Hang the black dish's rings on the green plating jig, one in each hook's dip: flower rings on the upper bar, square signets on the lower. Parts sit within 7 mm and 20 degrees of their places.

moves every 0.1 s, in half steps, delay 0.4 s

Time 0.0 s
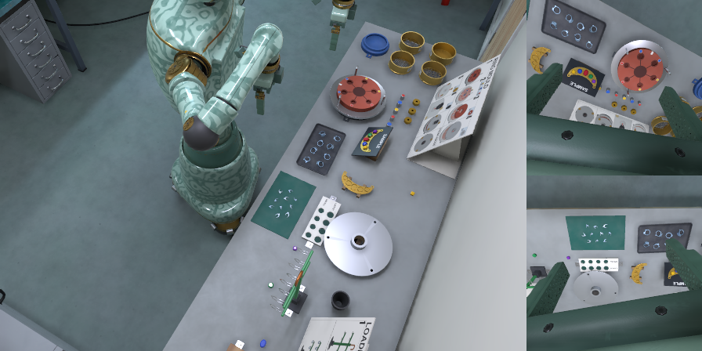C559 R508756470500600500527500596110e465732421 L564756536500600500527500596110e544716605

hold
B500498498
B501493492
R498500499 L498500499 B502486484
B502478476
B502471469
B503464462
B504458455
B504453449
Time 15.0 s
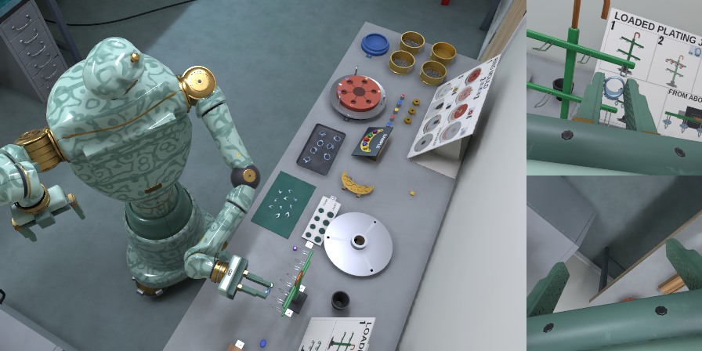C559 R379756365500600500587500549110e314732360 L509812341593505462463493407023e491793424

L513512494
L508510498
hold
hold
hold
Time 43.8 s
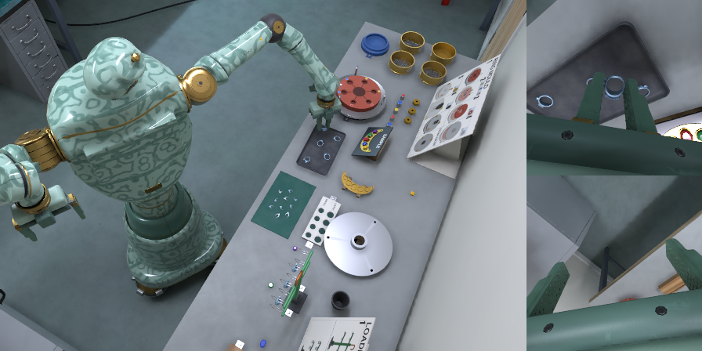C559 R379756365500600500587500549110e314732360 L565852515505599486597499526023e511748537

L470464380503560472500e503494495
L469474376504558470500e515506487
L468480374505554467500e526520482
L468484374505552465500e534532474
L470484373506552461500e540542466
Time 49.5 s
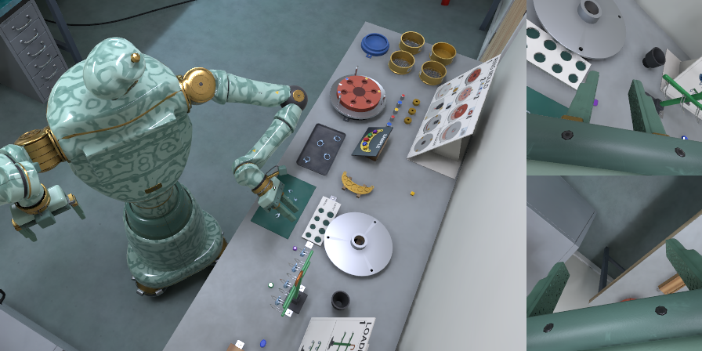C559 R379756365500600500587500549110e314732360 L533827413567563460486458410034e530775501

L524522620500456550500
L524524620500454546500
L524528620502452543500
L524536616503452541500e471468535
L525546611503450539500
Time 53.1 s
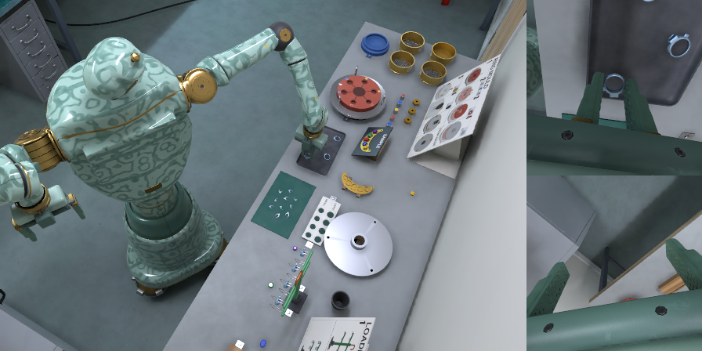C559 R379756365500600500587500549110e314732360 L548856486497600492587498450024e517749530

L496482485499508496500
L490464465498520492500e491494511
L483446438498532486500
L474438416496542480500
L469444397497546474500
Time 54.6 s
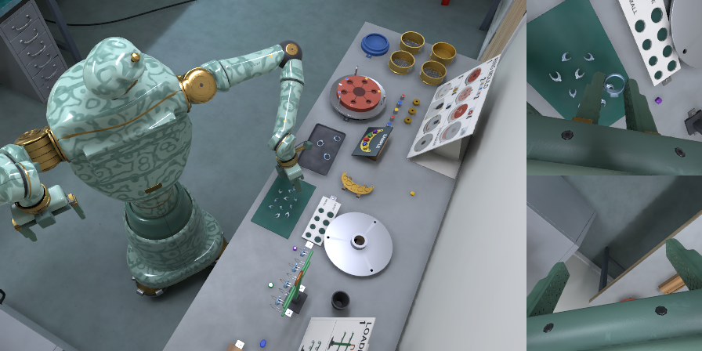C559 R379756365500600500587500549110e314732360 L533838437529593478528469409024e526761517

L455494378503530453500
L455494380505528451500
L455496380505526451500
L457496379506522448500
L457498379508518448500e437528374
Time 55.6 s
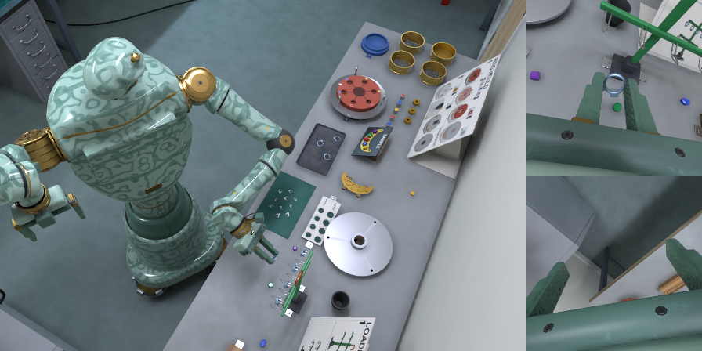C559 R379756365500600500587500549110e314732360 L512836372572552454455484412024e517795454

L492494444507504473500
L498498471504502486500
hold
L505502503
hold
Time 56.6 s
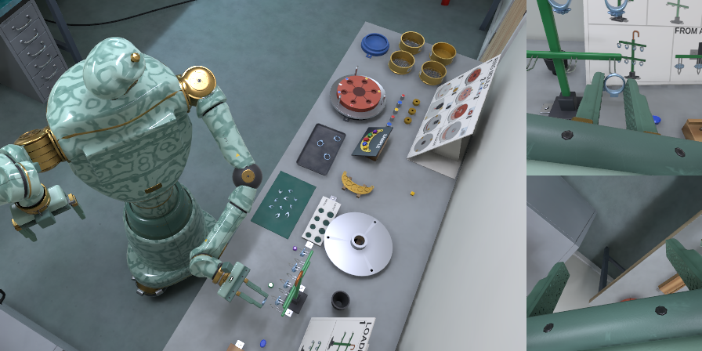C559 R379756365500600500587500549110e314732360 L505833341585518450447516417024e493794426

L513500496501502498500
L527502492503502497500
L532504489
L526508489
L520508488
L518508491
L513510494
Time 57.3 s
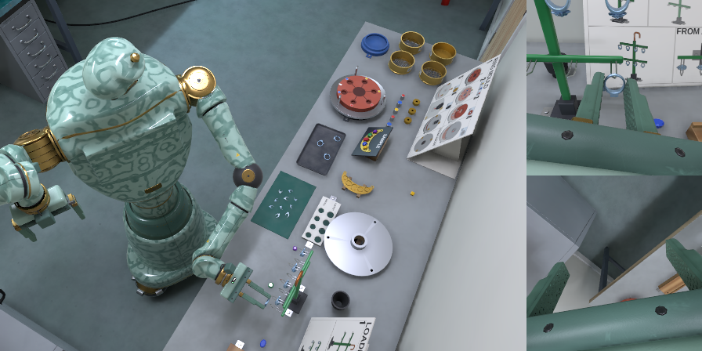C559 R379756365500600500587500549110e314732360 L508833340585518450447518417024e494793426

L507512496
hold
L500502500
hold
hold
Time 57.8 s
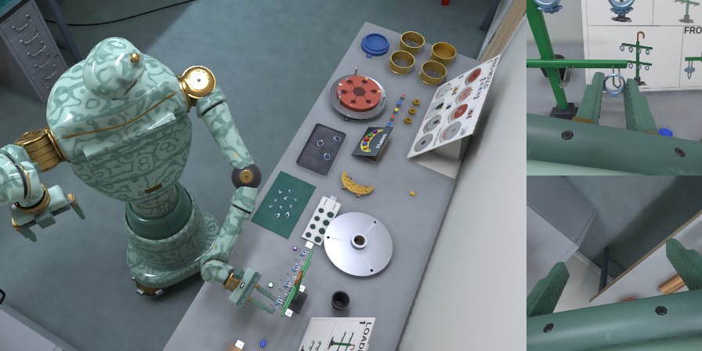C559 R379756365500600500587500549110e314732360 L514836337585518450447518417024e492793425

L502500501500500500511
hold
hold
hold
L488496508
L471494516
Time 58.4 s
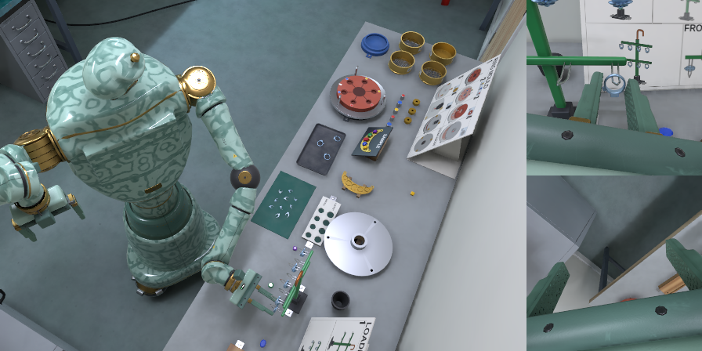C559 R379756365500600500587500549110e314732360 L514837337585518450447518417035e492793424

L465494539504500505500e528502519
L475496567510502514500e560498541
L496496597517502524500e586494567
L515500618521502531500e598490589
L530500629524500535500
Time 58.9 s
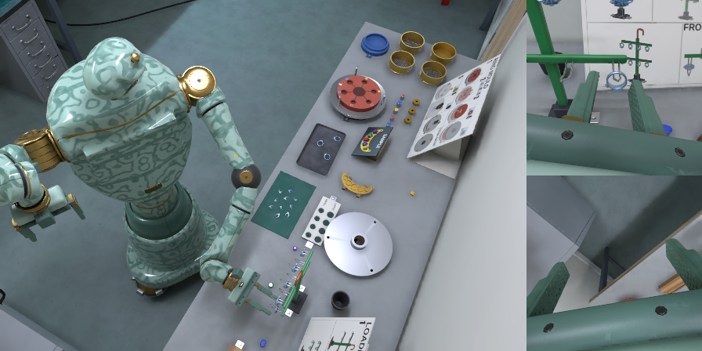C559 R379756365500600500587500549110e314732360 L512837338585518450447518417035e492794425

L543500629524500535500
L552498625524500533500
L558500623523498531500
L564502623523498531500
L566504623523496531500
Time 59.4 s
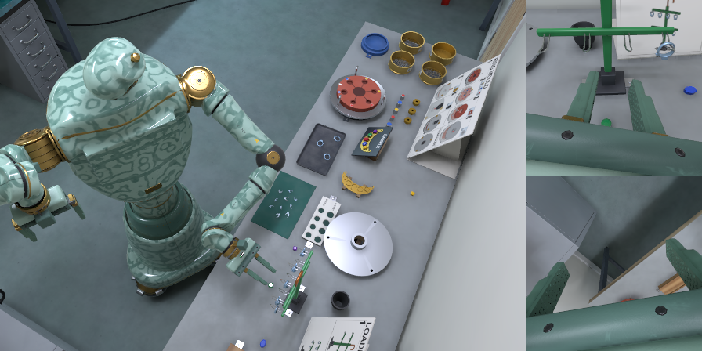C559 R379756365500600500587500549110e314732360 L511836363576543452441518422035e513792444

L564506623523496531500
L562506624521496531500
L560504624521496531500
L559502627521494529500
L557500627518496528500
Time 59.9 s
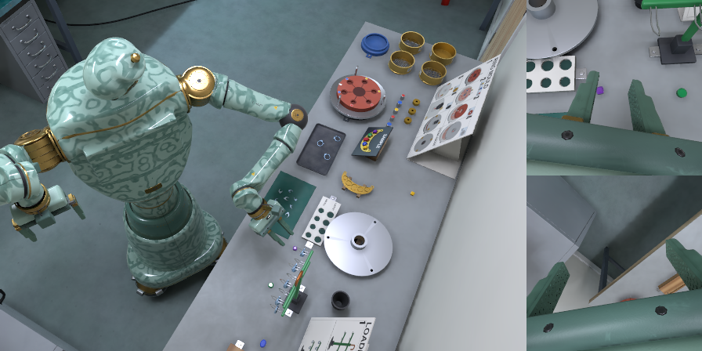C559 R379756365500600500587500549110e314732360 L526837395560571464436516425035e530780475

L556498625518496526500
L556496625518496526500
L556498625516496527500
L556502625513496525500
L558510623513498523500
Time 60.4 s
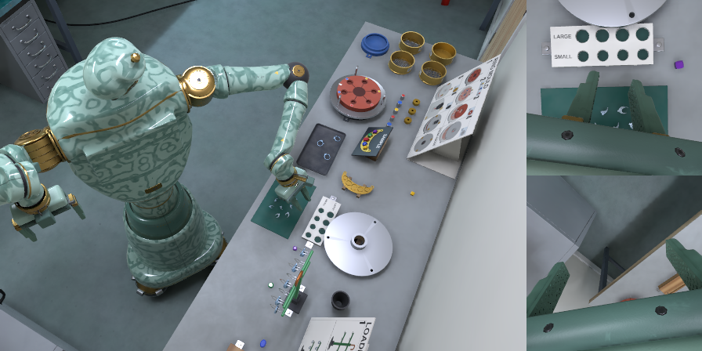C559 R379756365500600500587500549110e314732360 L541838427540589480434512426035e530766507

L554524618515498525500e482492532
L554542616515498525500
L548554603515498523500
L538560589514500519500
L528556569513500515500
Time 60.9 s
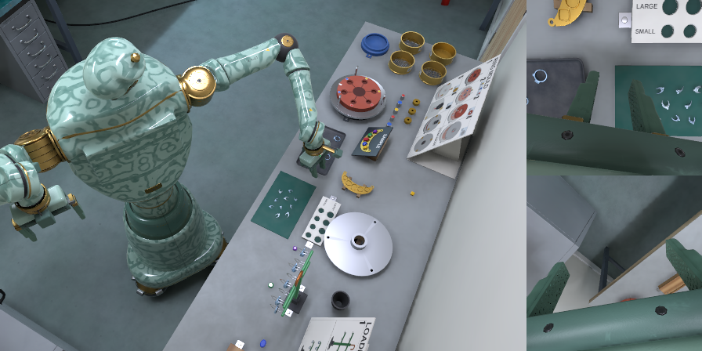C559 R379756365500600500587500549110e314732360 L556838459519598493434507425035e521756526

L519548553510500512500
L511532532506500507500
L504514515
hold
hold
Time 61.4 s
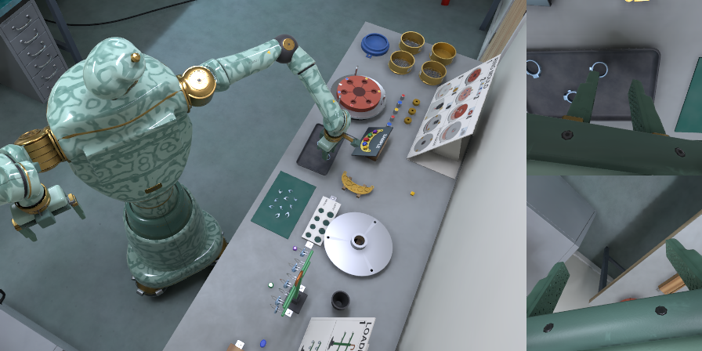C559 R379756365500600500587500549110e314732360 L567852484499600505434503425035e522759524

L500500500
L500504500501508502500
L498510501501518502500
L498518501499524502500
L496528501499522502500
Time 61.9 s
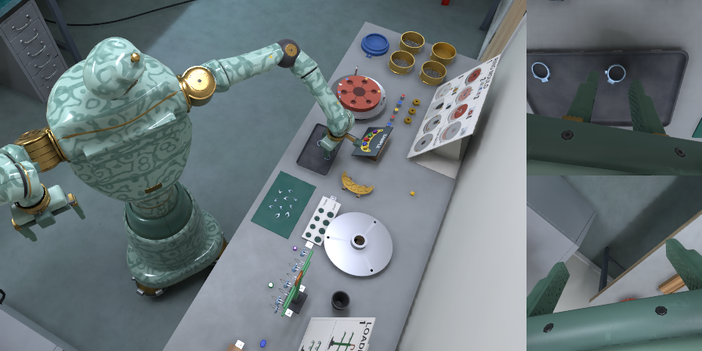C559 R379756365500600500587500549110e314732360 L569856488496600507434503425035e523760522

L499528502501516502500
L499524502500508500500
L499514502
L498506501
L500500500
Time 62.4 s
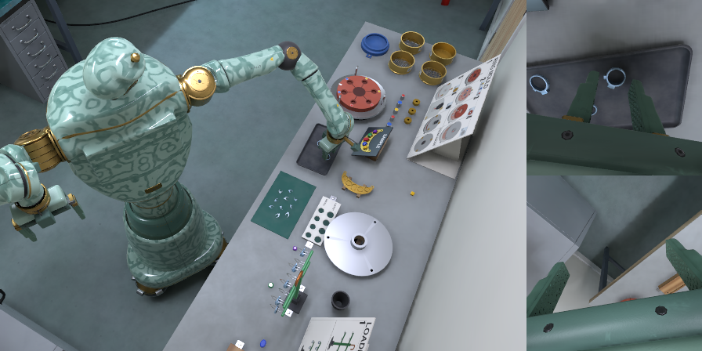C559 R379756365500600500587500549110e314732360 L568860488495600508424501435035e524762520

hold
L500498500500500500465
hold
hold
hold
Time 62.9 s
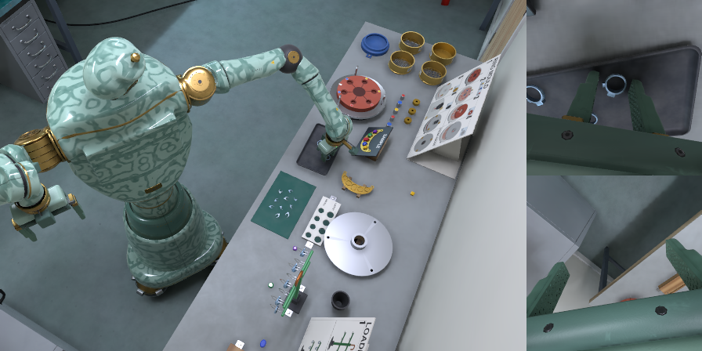C559 R379756365500600500587500549110e314732360 L568864489496600508422501438035e525763519

L500496500
L500480500
L500462500
L498454501
L498456501
L500472500
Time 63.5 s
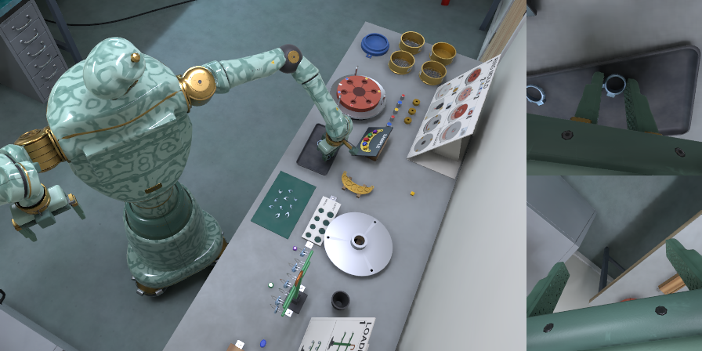C559 R379756365500600500587500549110e314732360 L568863489496600508422501438025e525763519

L500488500
hold
hold
hold
hold
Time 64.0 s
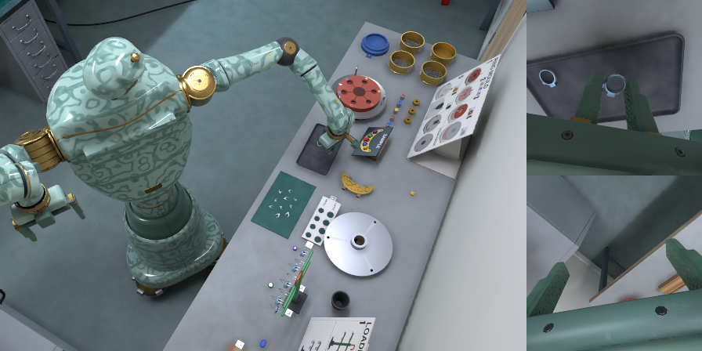C559 R379756365500600500587500549110e314732360 L568854488496600508422502438025e523759523

hold
L498500499
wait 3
L493482483496496495500
L485462463493492490500
L473442435488490480500
L462434411485488475500
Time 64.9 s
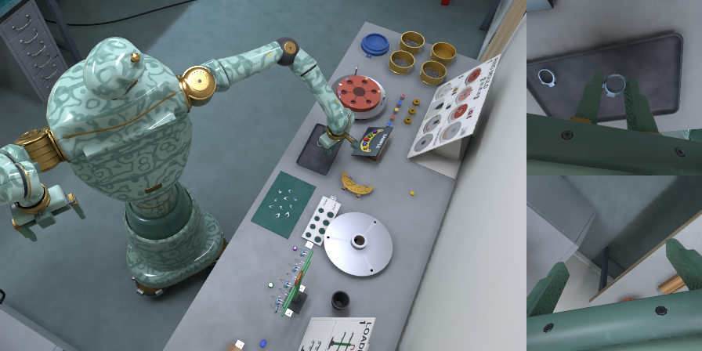C559 R379756365500600500587500549110e314732360 L568854488496600508422502438025e523759523

L453444393484486473500
L448460384482486474500
L444480377482488474500
L444490375480488474500
L444498375480490474500
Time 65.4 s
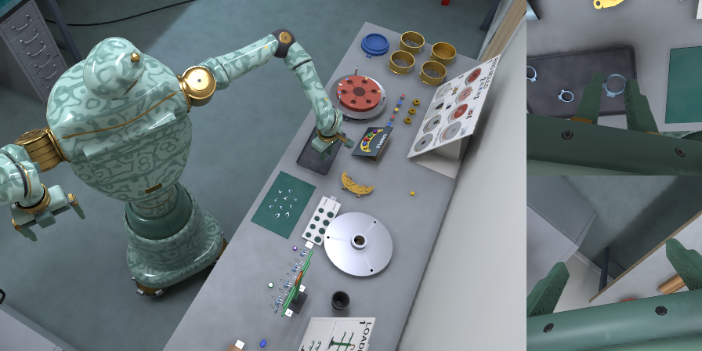C559 R379756365500600500587500549110e314732360 L562841473511599499428507431025e520755528

L444500375478490475500
L444500375476490474500e534544407
L444498375473492472500
L443492373471492471500
L440494376470492473500
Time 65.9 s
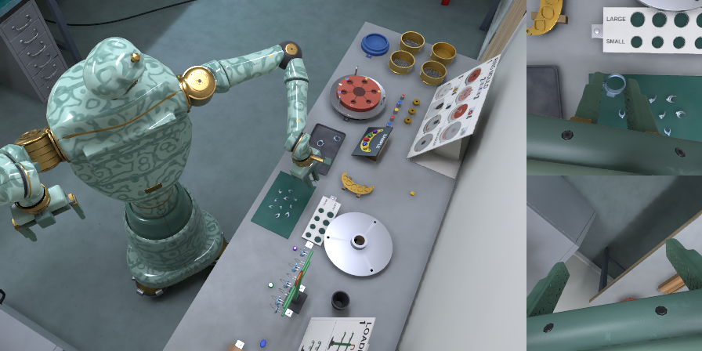C559 R379756365500600500587500549110e314732360 L547838441534593486438511423025e525760519

L440494378468494474500
L439496380467494472500
L439496380467494472500
L438496378467494472500e453566372
L444496377467492470500e440560376
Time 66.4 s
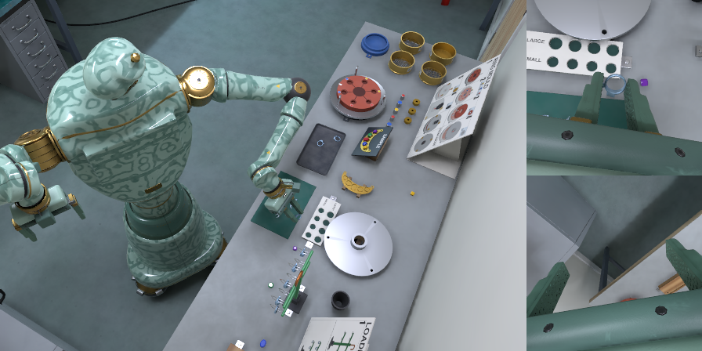C559 R379756365500600500587500549110e314732360 L531836405559574467447505416025e531776486

L452496376464492469500e427554383
L463494384465494471500
L471494398468494474500
L483494419475496478500
L489494441481498485500
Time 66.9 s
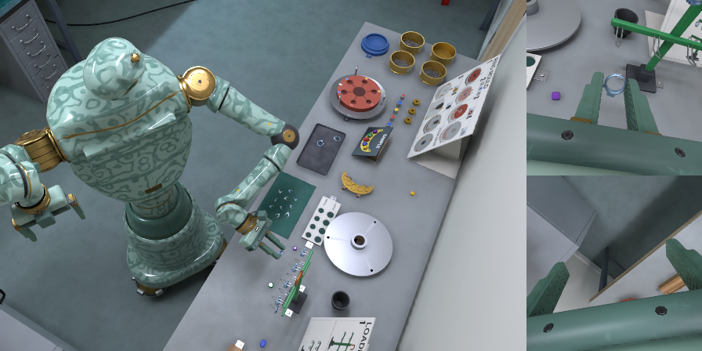C559 R379756365500600500587500549110e314732360 L516835373577544454452492412025e518792453

L497496468490500493500
L502500491497500497500
hold
hold
hold
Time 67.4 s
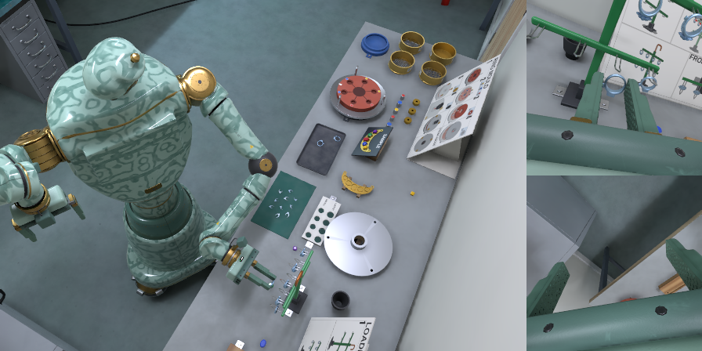C559 R379756365500600500587500549110e314732360 L511833353584520450453481414025e504797437

hold
hold
L502500501
hold
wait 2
L513498494502498499500
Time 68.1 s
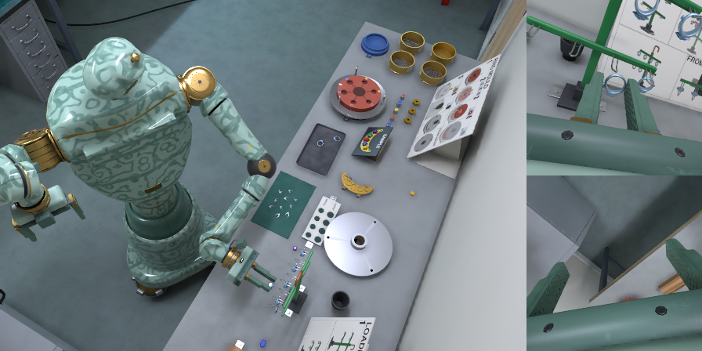C559 R379756365500600500587500549110e314732360 L512834353584519450453482414025e504797437

L526498489
L531502485502498499500
L527506486
L521508488
L520510490
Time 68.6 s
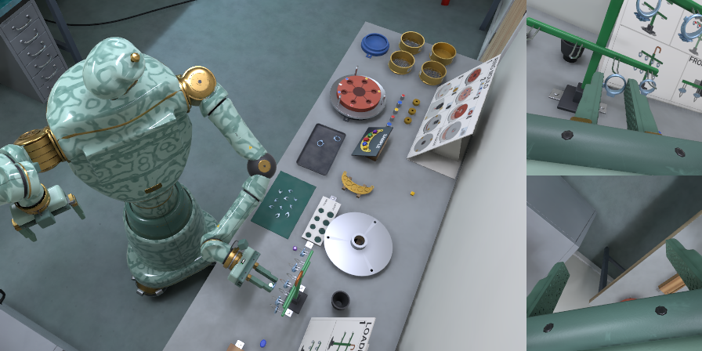C559 R379756365500600500587500549110e314732360 L514834352585519451454483413025e504797437

L515512494
L507510496
L502506499
hold
hold
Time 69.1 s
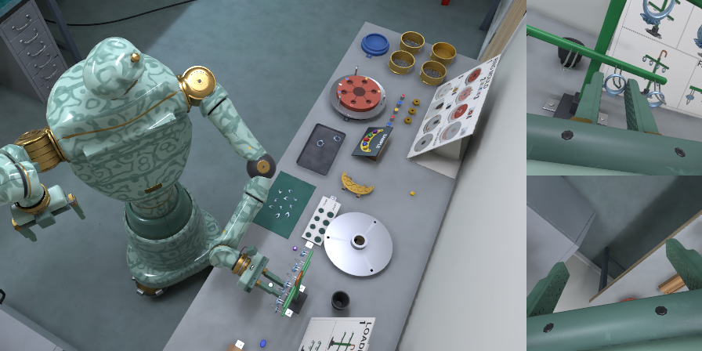C559 R379756365500600500587500549110e314732360 L520836349585520452454483413025e503795435

hold
L501500502500500500510
hold
hold
hold
L496498501
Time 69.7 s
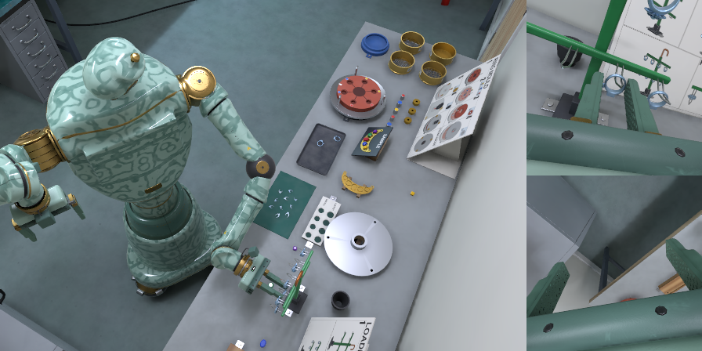C559 R379756365500600500587500549110e314732360 L521837348585519451454483413025e503795435

L482496509e500500500
L465492522497500503500e505506509
L463492544486498518500e522514533
L470496564473494537500e537520558
L487498585459490553500e551522583
L499500598450484566500e554518603
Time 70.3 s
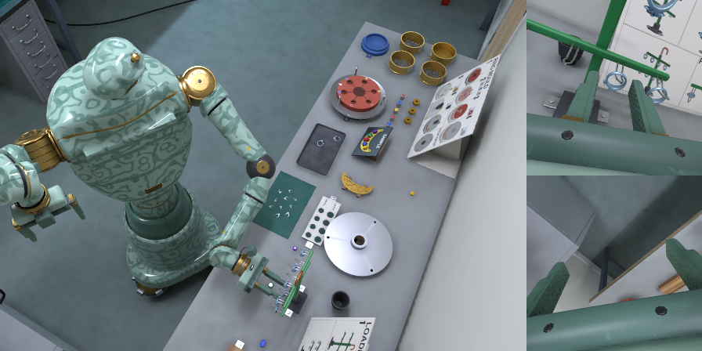C559 R379756365500600500587500549110e314732360 L517836351585520451454482413035e504796436

L511500605447476571500e553512614
L519500605450470572500
L530502606456466571500
L538500606459460568500
L545502606462454565500
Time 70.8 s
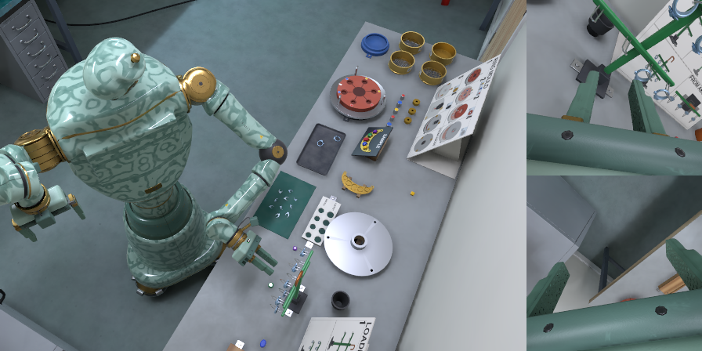C559 R379756365500600500587500549110e314732360 L513836369577539449478441422035e513800452

L548504605464450564500e531446610
L550504604467444561500e528432604
L551504606471440560500
L548506605475436557500
L545506606476430555500
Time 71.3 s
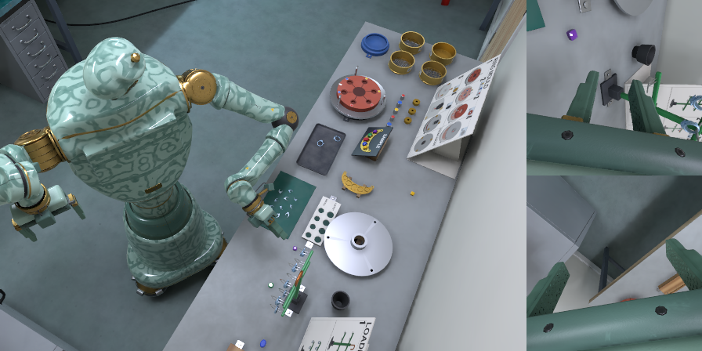C559 R379756365500600500587500549110e314732360 L522837396562563453544422455035e523797482

L542506604479426550500
L540502605482424547500
L537500608485422544500
L535496609487420541500
L535496609489420536500
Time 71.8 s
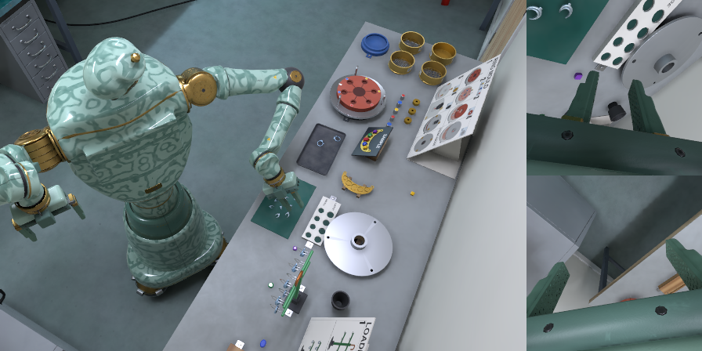C559 R379756365500600500587500549110e314732360 L534838423548581467587453512035e527777507

L536494606492418531500
L536496606493418527500
L538498606494418523500e473444529
L539502607493416521500e475458522
L538508604495414518500
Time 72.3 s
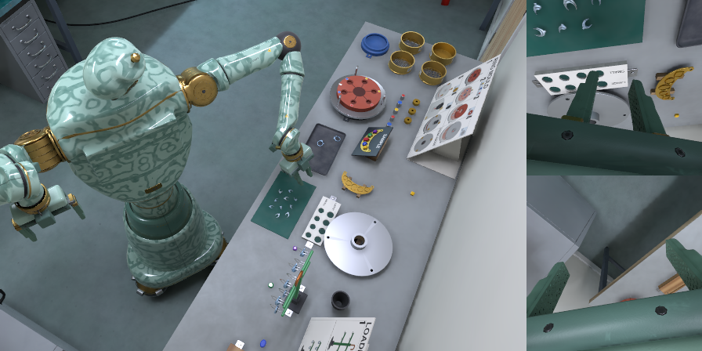C559 R379756365500600500587500549110e314732360 L544838454532594487561490579035e522748523

L537518600496414516500
L535528594496414514500
L531542589494412510500
L527550582496414509500
L521550567498424507500
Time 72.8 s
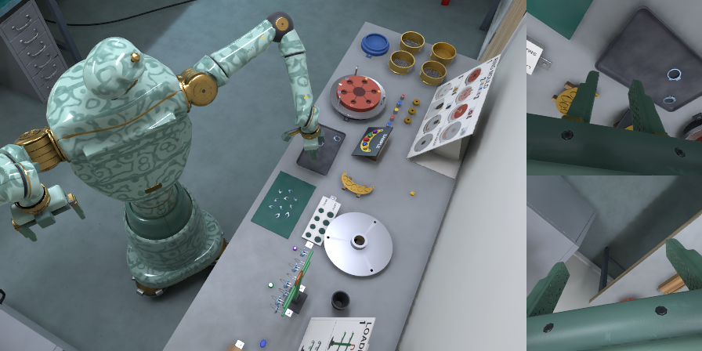C559 R379756365500600500587500549110e314732360 L553839478520598500497501600035e517739528

L517546551497438505500
L511538540499450502500
L507530531501462502500
L503518518501478502500
hold
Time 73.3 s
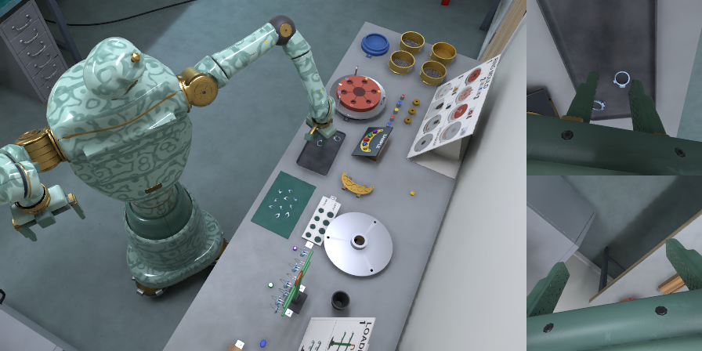C559 R379756365500600500587500549110e314732360 L560851499508599506430501571035e518741527

hold
hold
hold
hold
hold
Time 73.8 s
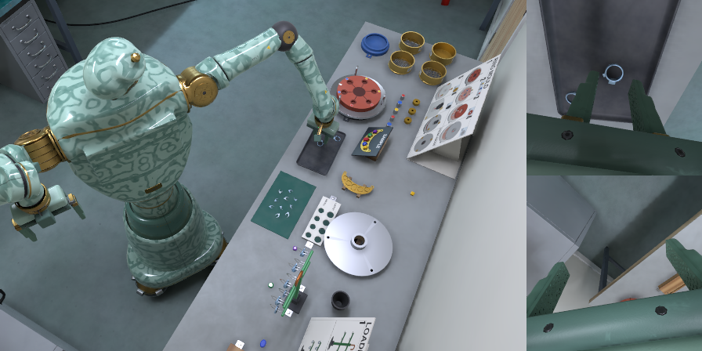C559 R379756365500600500587500549110e314732360 L561857504504600507415500553035e520745525

L498498499
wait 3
L503518503
L505534503
L503538503500498500500
L501528504
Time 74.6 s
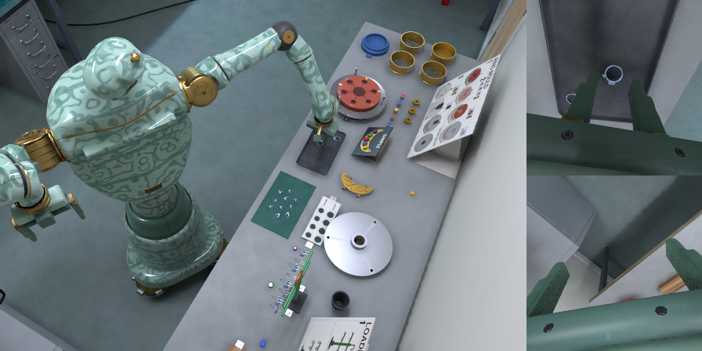C559 R379756365500600500587500549110e314732360 L561856504504600507415500553035e520745525

L499516502
hold
L500500500
hold
L500500500500500500465
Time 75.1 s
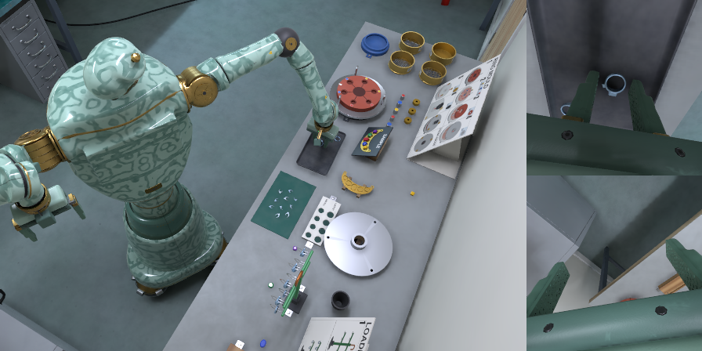C559 R379756365500600500587500549110e314732360 L562864504504600507415500552035e522750524

hold
hold
hold
L500488500
L500470500
L498456501
